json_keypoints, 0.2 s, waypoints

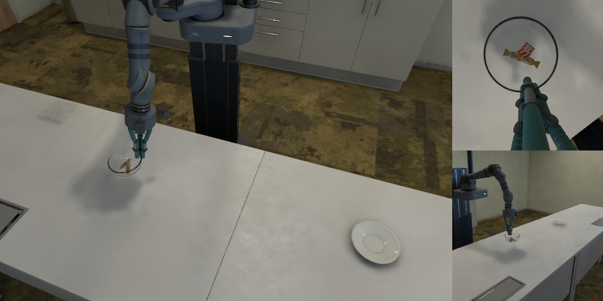R 612 -149 114, 17 -16 -97, -21 -97 12, 7. Base. Camera 1349 290 975, -68 -11 -73, -16 99 -1
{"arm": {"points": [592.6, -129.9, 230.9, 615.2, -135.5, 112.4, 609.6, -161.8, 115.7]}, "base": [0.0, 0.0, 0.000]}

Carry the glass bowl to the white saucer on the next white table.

{"arm": {"points": [596.2, -79.8, 231.5, 618.7, -86.0, 113.1, 613.5, -110.4, 116.1]}, "base": [0.0, -0.1, 0.000]}
